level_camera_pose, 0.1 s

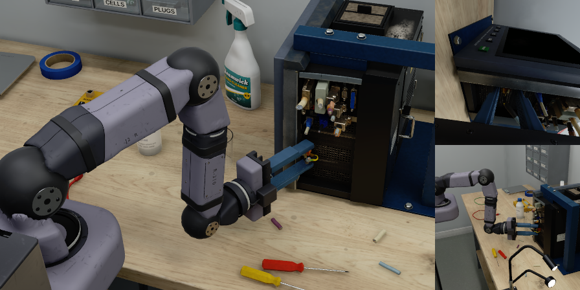R 131 904 1144, 76 0 65, 0 -100 0, 36. Camera 1863, -3 60 80, 100 5 0
R533726536576500565500400500036

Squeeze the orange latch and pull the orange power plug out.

hold
